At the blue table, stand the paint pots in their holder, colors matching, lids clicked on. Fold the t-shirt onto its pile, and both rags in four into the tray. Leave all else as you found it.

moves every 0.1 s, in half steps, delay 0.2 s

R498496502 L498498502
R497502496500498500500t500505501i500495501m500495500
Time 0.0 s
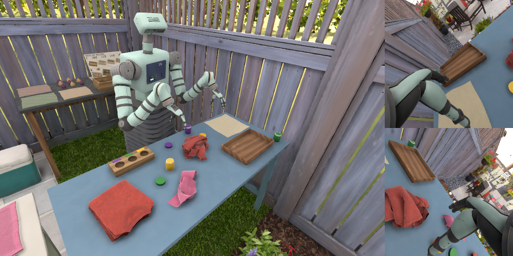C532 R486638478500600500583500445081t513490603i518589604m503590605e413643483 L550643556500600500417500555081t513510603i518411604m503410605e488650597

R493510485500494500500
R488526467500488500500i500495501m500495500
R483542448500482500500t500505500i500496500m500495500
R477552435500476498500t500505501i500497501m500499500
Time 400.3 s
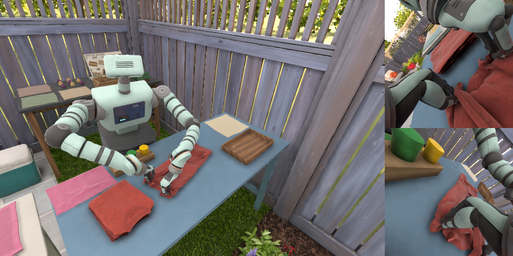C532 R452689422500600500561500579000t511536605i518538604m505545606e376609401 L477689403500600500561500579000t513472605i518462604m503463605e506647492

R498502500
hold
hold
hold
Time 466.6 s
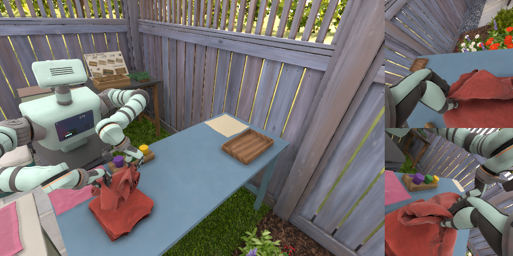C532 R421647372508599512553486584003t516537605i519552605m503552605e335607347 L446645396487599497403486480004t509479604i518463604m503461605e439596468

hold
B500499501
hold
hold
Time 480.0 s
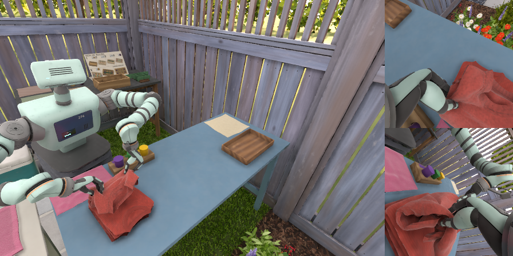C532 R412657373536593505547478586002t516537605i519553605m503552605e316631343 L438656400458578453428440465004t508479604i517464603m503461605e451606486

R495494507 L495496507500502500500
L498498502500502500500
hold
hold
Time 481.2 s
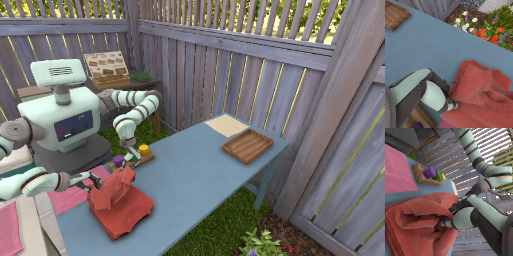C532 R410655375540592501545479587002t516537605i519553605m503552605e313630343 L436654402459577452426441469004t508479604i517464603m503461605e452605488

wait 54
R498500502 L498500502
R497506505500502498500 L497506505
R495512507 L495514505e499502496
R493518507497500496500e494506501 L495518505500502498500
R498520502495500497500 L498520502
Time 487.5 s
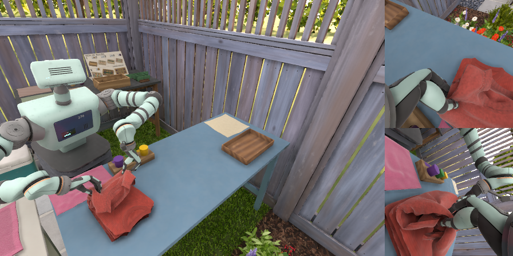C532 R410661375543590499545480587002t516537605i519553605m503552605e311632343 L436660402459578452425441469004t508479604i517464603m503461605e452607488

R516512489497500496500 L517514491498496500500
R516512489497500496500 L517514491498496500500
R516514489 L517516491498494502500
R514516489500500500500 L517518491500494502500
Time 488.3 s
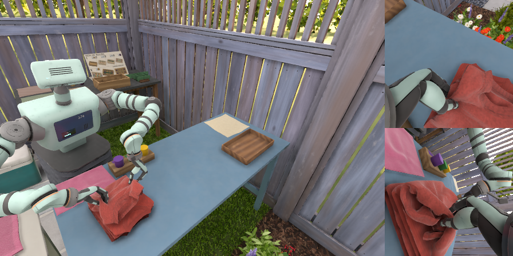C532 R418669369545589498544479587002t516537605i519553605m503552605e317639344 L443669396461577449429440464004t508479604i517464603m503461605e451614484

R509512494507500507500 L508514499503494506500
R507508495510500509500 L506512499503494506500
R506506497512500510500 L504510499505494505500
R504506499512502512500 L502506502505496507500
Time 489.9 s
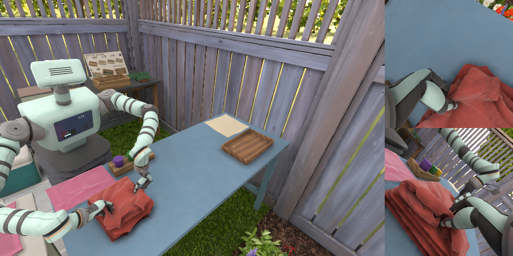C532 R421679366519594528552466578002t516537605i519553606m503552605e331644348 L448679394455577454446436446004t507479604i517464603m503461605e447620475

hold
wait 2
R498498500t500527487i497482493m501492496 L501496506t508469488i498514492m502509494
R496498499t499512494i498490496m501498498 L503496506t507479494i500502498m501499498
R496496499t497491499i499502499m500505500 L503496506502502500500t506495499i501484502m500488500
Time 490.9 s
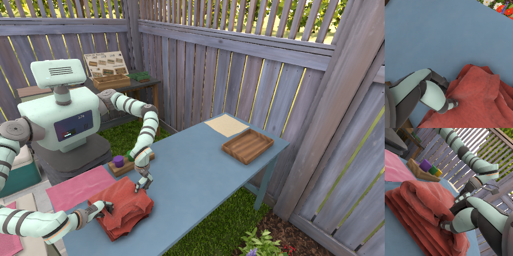C532 R420679365519594529552466578012t514532605i518556605m503556605e331644347 L449679395455577455445436446013t511477604i519452605m503451605e447620475

R496498499t500497500m500501500 L502496510500502498500m500497500
R496496499i500499500m500499500 L503498508502502498500
R496496499t500501500 L503496508i500501500
R496496499 L501496508500502500500
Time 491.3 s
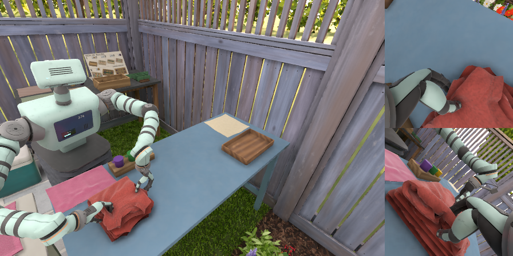C532 R420679364519594528552466578033t513516604i518562605m504563605e330644347 L449679396456578456444438446032t513483604i518438605m504438605e448619476

R496496499 L501496506500502500500
hold
L501496504
R498498502
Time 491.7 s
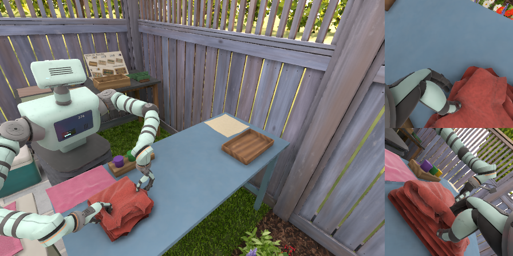C532 R419679363519594529552466578032t513517604i518562605m504562605e330644347 L450679397455579457443438446032t513483604i518438605m504438605e448619477

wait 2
Rm500499500
hold
R498492502498502500500 L499492504502502498500
R496484501 L501484506502504498500
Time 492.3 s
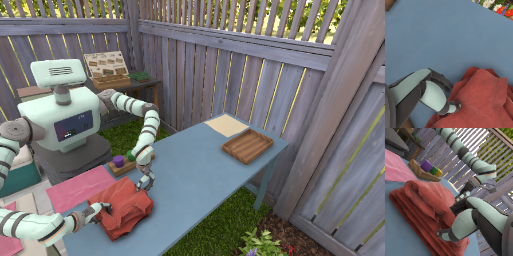C532 R419679363519594529552466578032t513517604i518562605m504562605e330644347 L450679397455579457443438446032t513483604i518439605m504438605e448619477

R491472497496502503500 L504472511503508495500
R489462494495504505500 L507462515505512493500
R485458494495506505500 L503458518507516493500
R483458497495508505500 L499458520507518491500
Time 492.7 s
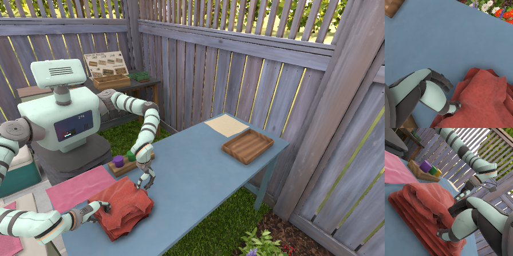C532 R418675362518595526554468578031t513517604i518561605m504561605e329642346 L451675398456581461439441447032t513483604i518439605m504438605e448617477

R480460499495512505500 L497458519506520489500
R478460502494514503500 L495460517506522489500
R476460504494514503500 L493460519506522489500
R476460504497514505500 L491460520506524489500
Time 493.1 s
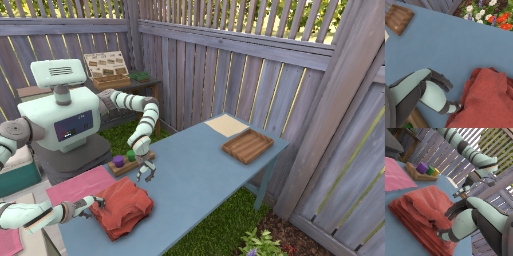C532 R414667361517596521561473575031t513517604i518561605m504561605e324636344 L451667402457586472427449454032t513483604i518439605m504438605e449611479

R476460504497514505500 L491462520506524487500
R476462504495514505500 L491462518506522487500
R476462504495512505500 L491462518506522489500
R478462504497512505500 L491462518504522489500
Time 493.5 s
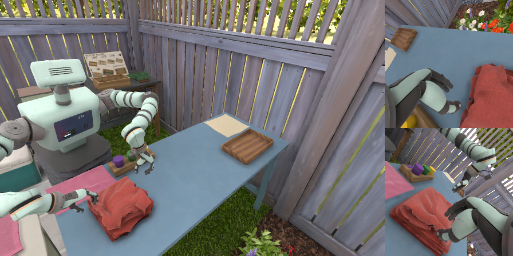C532 R409659361516598516570478568031t513517604i518561605m504561605e316629343 L450659406462591483416458466032t513483604i518439605m504438605e449605481

R483472505497510505500 L494470515505516491500
R489480504498506502500 L496480511503510495500
R494488503500504500500 L497490507502506498500
hold
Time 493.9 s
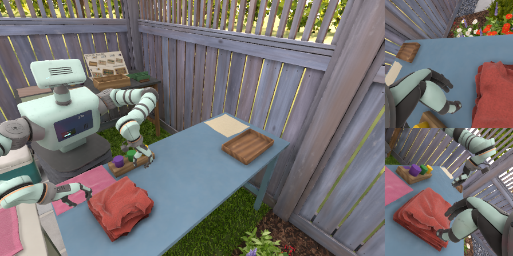C532 R405653361514598511576482563031t513517604i518561605m504561605e311622342 L448652409467594491409466477032t513483604i518439605m504438605e448599483

hold
hold
B498502492
B495507476
R497494505498500500500 B491512459
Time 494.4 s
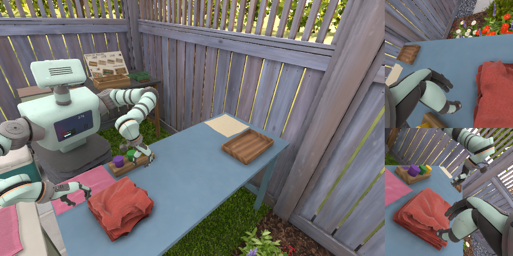C532 R404652361514598511577482562031t513517604i518561605m504561605e310622342 L448652410467594492408466478032t513483604i518439605m504438605e448599483

B488516448
B487517443
B489515447
R502500500 B491512458
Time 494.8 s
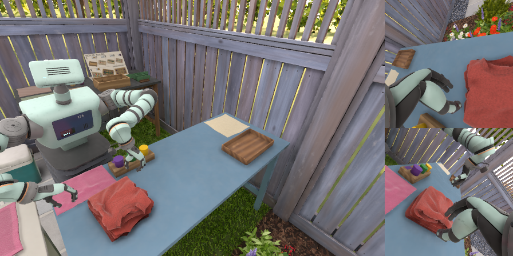C532 R390652359515598509583483553031t513517604i518561605m504561605e294621351 L439652402467594496407466488032t513483604i518439605m504438605e448599475

B494507475
hold
hold
hold
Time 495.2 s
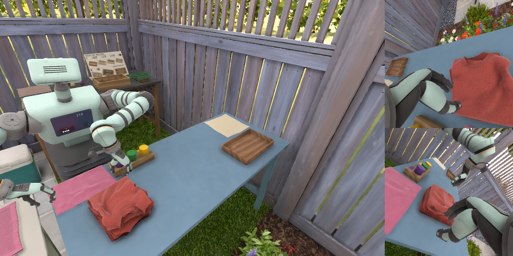C532 R374652359516598507589483542031t513517604i518561605m504561605e278622362 L428652395466594500406466500032t513483604i518439605m504438605e445599466

hold
hold
hold
hold
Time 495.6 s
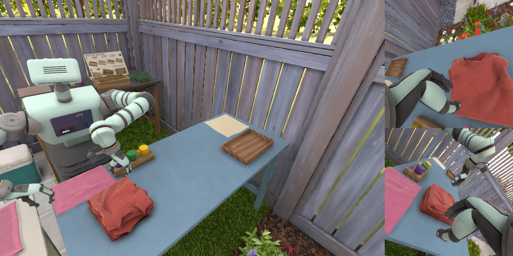C532 R374652358516598507589483542031t513517604i518561605m504561605e278621362 L428652395466594500406466500032t513483604i518439605m504438605e445599466

hold
R501498504500502500500t500501500 L499498504500506500500
R499500506500504500500t500506499i500497500m500498500 L495498507498512498500t500495500i500503500m500502500
R497502509498506502500t500502500i500499500m500499500 L492498512495522497500t499499500i500502500
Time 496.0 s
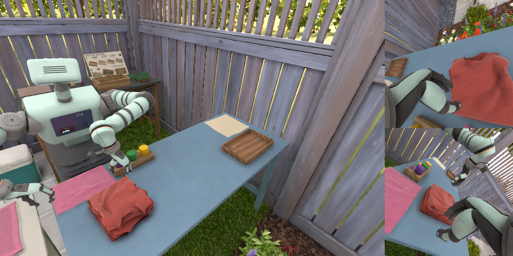C532 R374652358516598507589483542031t513517604i518561605m504561605e278621362 L428652395466594500406466500032t513483604i518439605m504438605e445599466

R498502512498510502500t500507499i500496500m500498500 L488500514495530495500t500496500i500503500
R500504512500512502500t500498500i500500501m500500501 L486502514497534494500t500501500i501500500
R500506512500512502500i500501500m500500501 L484502515497536496500i500499500
R498506512498512502500i500501500m500501500 L486502514495536497500i500499500
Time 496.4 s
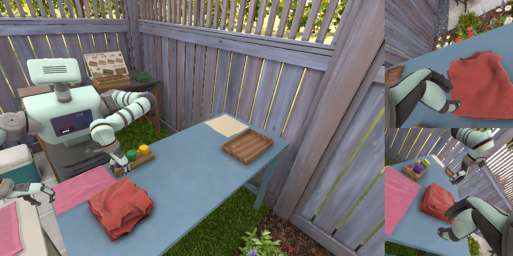C532 R374653359515599506591484538026t513521604i518559605m504560605e276621363 L427652397469595503406469516027t513480604i518441605m504440605e448600469

R498506512498512502500 L486502514495536495500
R500504512500512502500 L484502515495538495500
R500504512500512502500 L484502515495538495500
R498506512498512502500 L486502514495536495500
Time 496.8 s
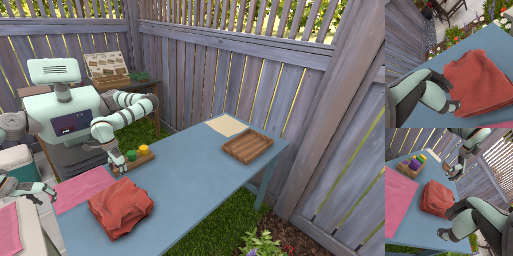C532 R374655361514599504595486529028t513519604i518560605m504560605e274620363 L424653399474596508413473542028t513481604i518440605m504440605e451604472

R498506511498512502500 L486502514495536497500e512532512
R500506510500512502500 L484502515497538496500e512534512
R500506512500512502500 L484502515497538494500
R498506512498512502500 L486504514495536495500
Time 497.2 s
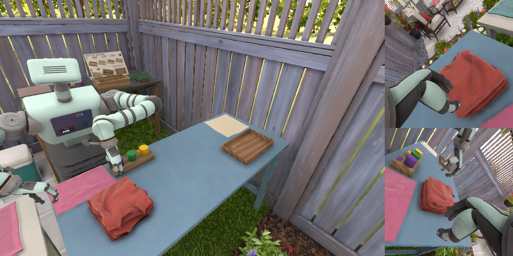C532 R373657363513599503597487520029t513519604i518559605m504560605e273618364 L421654402481598511428478566029t513481604i518440605m504440605e454609476

R498506512498512502500 L486504514495536495500
R498506512500512502500 L486504514495536495500
R498508511500512502500 L486504514495536497500
R498508511498512502500 L486506514495536497500
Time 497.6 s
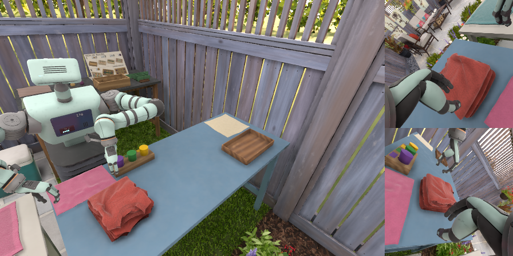C532 R373659365511599501599489511029t513519604i518559605m504560605e272618364 L418656405489599512449484584029t513481604i518440605m504440605e456614479

R498508512498512502500 L488506514495538495500
R498508512498512502500 L488506512495538497500
R498510512501512504500 L488508512498536498500
R498510512501512504500 L490510512498536498500
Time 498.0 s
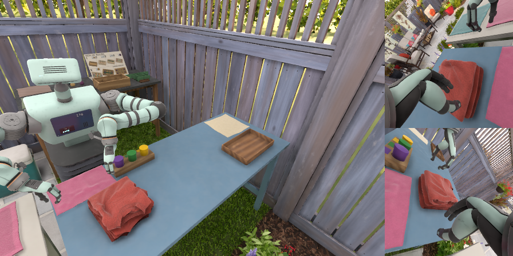C532 R373662367510600500600490502029t513519604i518559605m504560605e272617364 L415657407496599511474488596029t513481604i518440605m504440605e458619483

R500510510500514502500 L490510512496538501500
R500510510500514502500 L490510514496538503500
R498510512500512502500 L490512514498538502500
R498510512500512502500 L492512512498536502500
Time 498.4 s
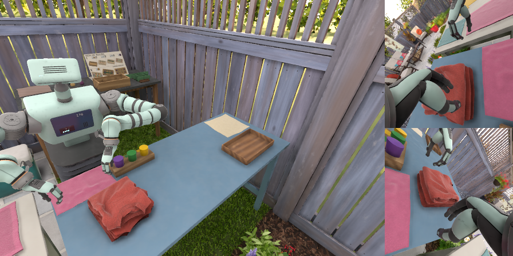C532 R372664369508600500599492492029t513519604i518559605m504560605e273618364 L413660409500600509502491600029t513481604i518440605m504440605e460625486

R498510512500512502500 L491512510496536503500e498536511
R498512512500512502500 L491512510496538501500e497538509
R498512512500514502500 L492514512498538500500
R496512513501514504500 L492516512498538500500
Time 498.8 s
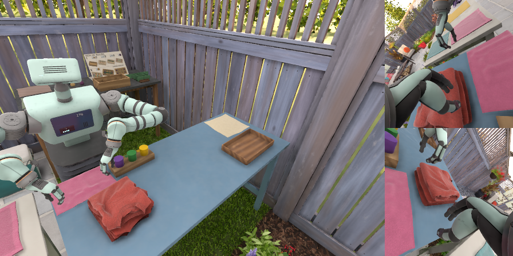C532 R372667371506600499598494482029t513519604i518559605m504560605e274619364 L411663411500600507530493595029t513481604i518440605m504440605e460632489

R498512511500512502500 L491514510496538503500
R498512512500512502500 L491514510496538503500
R498512512500512502500 L493516509498536500500
R498510511500512502500 L494516511498536500500
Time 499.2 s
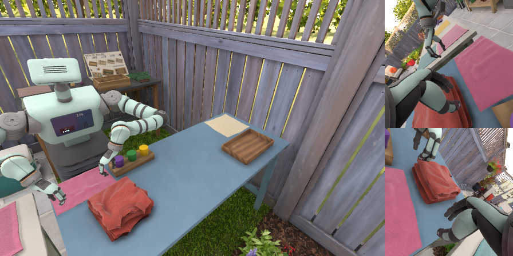C532 R372671374504600499596496472029t513519604i518559605m504560605e275621363 L409667413501600505556495583029t513481604i518440605m504440605e459638491

R498512511500512502500 L494514511496538503500
R498512512501514504500 L491514510496538503500
R498512512501514504500 L493516509498538500500
R498512512500512502500 L493514509498536500500
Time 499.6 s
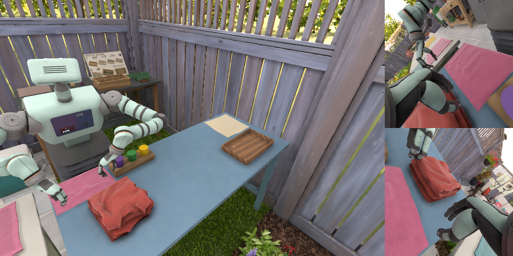C532 R371674376503600500593498463029t513519604i518559605m504560605e277623363 L408671415501600502577498564029t513481604i518440605m504440605e458642491

R498510511498510500500 L493512509498534502500
R497506509500508502500 L495508507498524500500
R499504506500506502500 L495506505498516500500
hold
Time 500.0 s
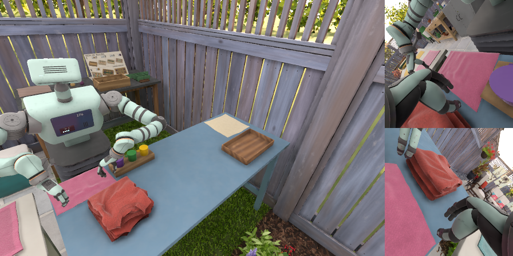C532 R371677378501600500589499455029t513519604i518559605m504560605e280626362 L406675417500600500592500540029t513481604i518440605m504440605e456645489

R498498502
hold
hold
R498500500 L501502504
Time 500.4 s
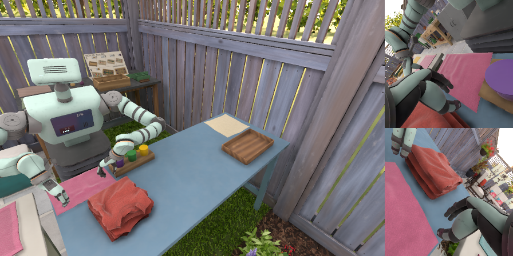C532 R371678378500600500588500452029t513519604i518559605m504560605e281627362 L406676417500600500594500533029t513481604i518440605m504440605e456646488

R496506501 L501508506
R492512501 L501516506
R490518502 L501522506
R488522500e492506503 L499528508
R488526500 L502530510
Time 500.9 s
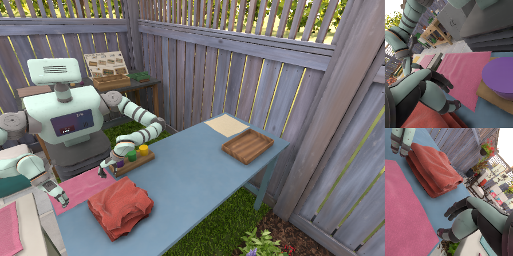C532 R370680378500600500588500452029t513519604i518559605m504560605e280628362 L406678417500600500594500534029t513481604i518440605m504440605e456648489

R488524502 L502528510
R488524502 L501528508
R488524500 L499528508
R488522500 L499526508
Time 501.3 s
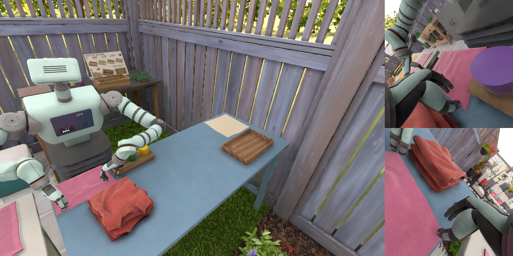C532 R367686378500600500588500452029t513519604i518559605m504560605e278630363 L407685419500600500594500534029t513481604i518440605m504440605e455652492

R492514501 L501518508
R494508501 L501510506
Le495510497
R498498502
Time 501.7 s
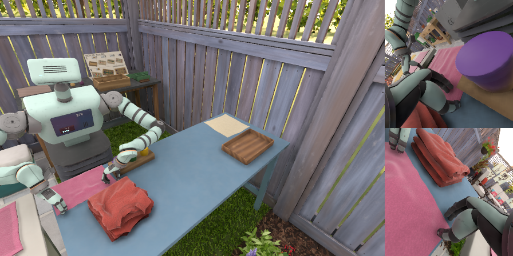C532 R365691378500600500588500452029t513519604i518559605m504560605e276632364 L407691420500600500594500534029t513481604i518440605m504440605e454655494

hold
hold
L498498502
Rt500504501i500495500m500495500 Lt500496500i500505500m500505500
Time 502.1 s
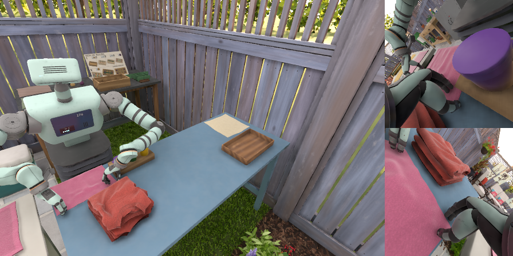C532 R365692378500600500588500452029t513519604i518559605m504560605e275632364 L407692420500600500594500534028t513481604i518440605m504440605e454656494

R498498502 L498498500
Rt500504500i500495500m500495500 L498498500t500496500m500505500
R496498503t500506500i500495500m500495500 L498498500500500502500t500497500i500505500m500505500
Ri500495500m500495500 L496498501t500497500i500505500m500505500
R497498505t500505500i500494500m500495500 L496498501498500502500t500497500i500505500m500505500
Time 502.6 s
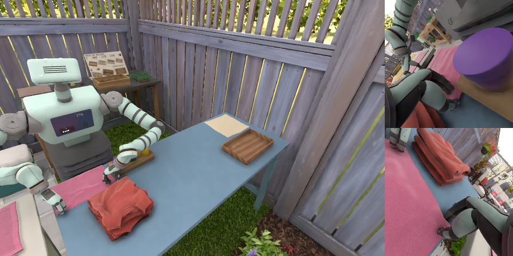C532 R365692378500600500588500452020t513522605i518554605m504555605e275632364 L407692420500600500594500534020t513478604i518445605m504445605e453656494

Rt500505500i500494500m500495500 L498498502498500502500t500497500i500505500m500505500
R496498503t500506500i500494500m500495500 L498498502498500502500t499496500i500505500m500505500
Rt500506500i500494500m500495500 L498498500i500505500m500505500
R496500503t500506500i500493500m500495500 L498500500500500502500t500496500i500506500m500506500
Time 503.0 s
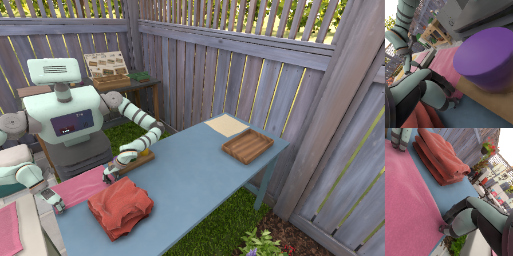C532 R364692378500600500588500452009t513527605i518548606m504549605e275632364 L406692420498600499594503534011t513475604i518451605m504451606e453657494

Rt500507500i500493499m500495500 L498500500500500502500t500496500i500506499m500506499
R498500502t500507500i500493498m500494500 Lt500496500i500506499m500506499
Rt500508499i500498499m500494499 Lt500496500i500506498m500500499
Rt500509497i499495498m500497498 Lt500495500
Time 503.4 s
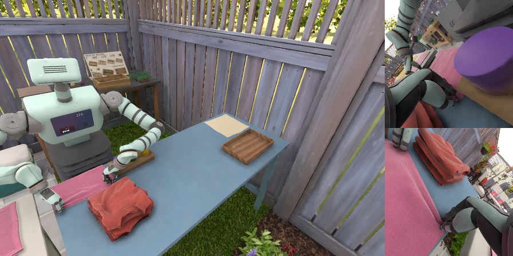C532 R364691378500600500588500452000t513532606i518544606m504544606e274632364 L405692420496600499594504534002t513471604i518457605m503456606e453657494

Rt501519493i498488495m500494496 Lt500494500
Rt502528488i497483492m501492495 Lt500494500
Rt503531486i497482491m501491495 Lt500493500
Lt500491499
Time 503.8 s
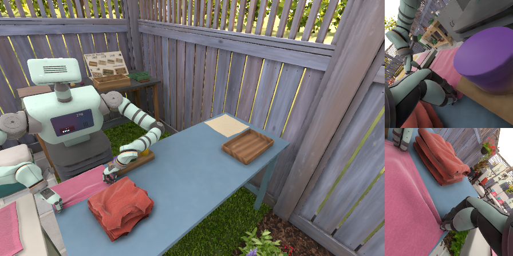C532 R364691378500600500588500452000t513533606i518541605m503542605e274632364 L405691420496600499594504534000t513468605i518460604m503454605e453657494

Lt501491497i499501500m500502499
Lt502481493i498509497m500507498
Lt503473488i497515493m501510496
Lt504472487i498517491m501511495
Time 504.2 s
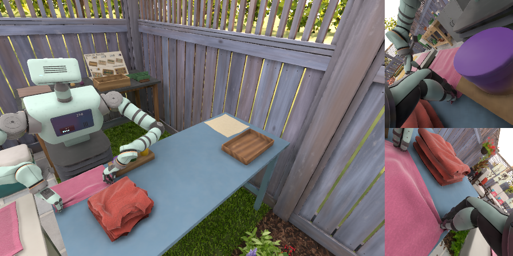C532 R364691378500600500588500452000t513534606i518541605m504542606e274632364 L405691420496600499594504534000t512465606i518458605m503454605e453657494

L500498502
R498496502 L500494502t505476488
R498490502 L498488502t505478489i498514493
R499480504 L496480503500500498500
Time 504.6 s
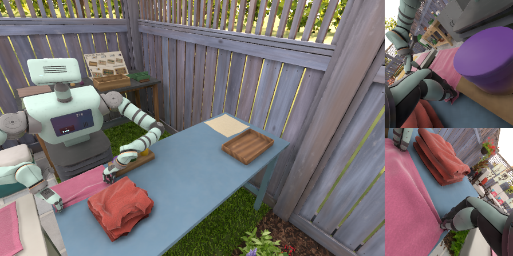C532 R364691378500600500588500452000t513534606i518541605m504542606e274632364 L405691420496600499594504534000t511458604i518462604m504455606e453657494

R497474505 L495474505501500496500
R497472505 L493472505
R497470507 L492472503502500498500
R497472505 L494474503
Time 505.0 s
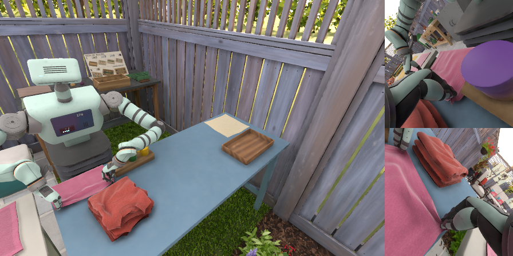C532 R363688379500600500588500452000t513534606i518541605m504542606e274630364 L405687420498600500594502534000t510458603i518461604m504455606e454655493

R496476503 L496476503500500498500
R499482504 L498482502500500498500
R499488504 L499488504
hold
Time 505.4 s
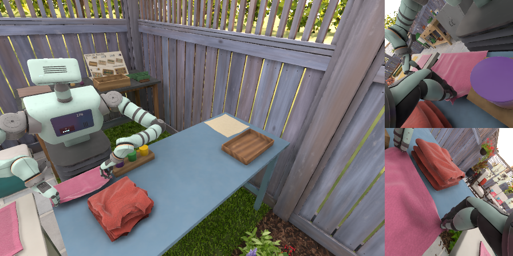C532 R363683379500600500588500452000t513534606i518541605m504542606e273626364 L404683421500600500594500534000t510458603i518461604m504455606e455651491

L498496502
hold
hold
R500496502
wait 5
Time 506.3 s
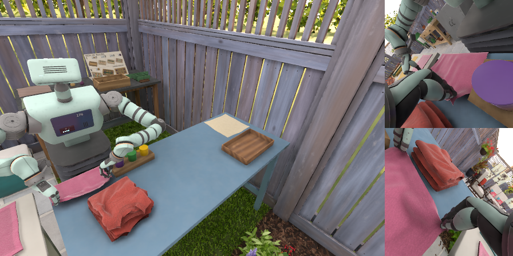C532 R363682380500600500588500452000t513534606i518541605m504542606e273625364 L404682421500600500594500534000t510458603i518461604m504455606e455650491

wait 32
R498488500 L500488500
R498478498 L498478498
R496462499500498500500 L495464497
R495450497 L495450497
R495442495500498500500 L495442495
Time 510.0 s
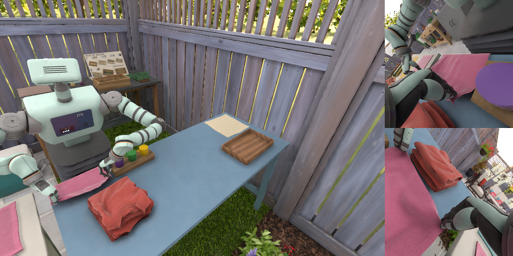C532 R362679379500600500588500453000t513534606i518541605m504542606e273624364 L403679420500600500594500534000t510458603i518461604m504455606e456649491

R495440495 L493440493
R495440495500498500500 L495440493
R497438492 L497440494
R499438492500498500500 L497438494
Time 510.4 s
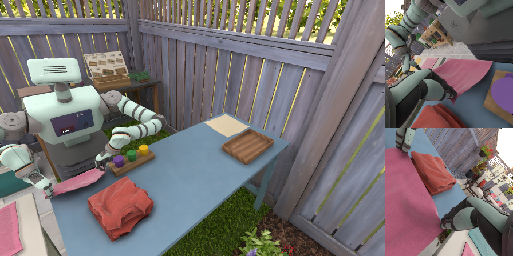C532 R361667378500600500589500454000t513534606i518541605m504542606e270616365 L402667418500600500594500534000t510458603i518461604m504455606e457642487

R501438492 L497438492
R503440491500498500500 L499440492500498500500
R504440489500496500500 L501442492500494500500
R504442489500496500500 L501442494500492500500
